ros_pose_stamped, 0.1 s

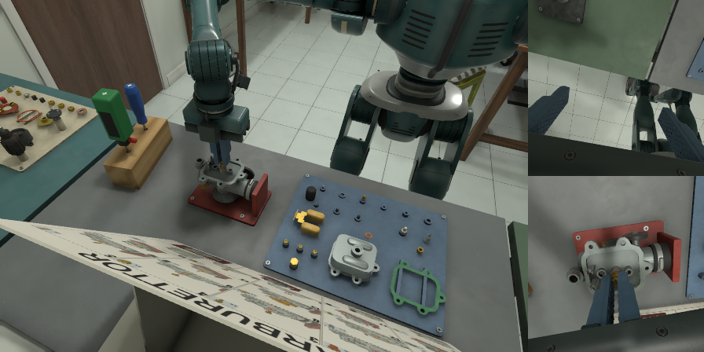R 462 -365 121, -1 -1 -100, -7 100 0, 7. L 331 366 308, 0 0 -100, 0 -100 0, 110. Base. Camera 861 -113 563, -63 -25 -73, -37 93 0
right_pose: {position: {x: 0.4617, y: -0.3649, z: 0.1211}, orientation: {x: 0.036, y: -0.999, z: 0.003, w: 0.004}}
right_gripper: {position: 0.0068}
left_pose: {position: {x: 0.3311, y: 0.3657, z: 0.3079}, orientation: {x: 1.000, y: 0.001, z: 0.000, w: 0.000}}
left_gripper: {position: 0.1100}
base: {forward: 0.0000, left: 0.0000, turn_left: 0.000}

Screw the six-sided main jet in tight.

right_pose: {position: {x: 0.4617, y: -0.3639, z: 0.1212}, orientation: {x: -0.211, y: -0.978, z: 0.002, w: 0.001}}
right_gripper: {position: 0.0000}
left_pose: {position: {x: 0.3311, y: 0.3658, z: 0.3077}, orientation: {x: 1.000, y: 0.001, z: 0.000, w: 0.000}}
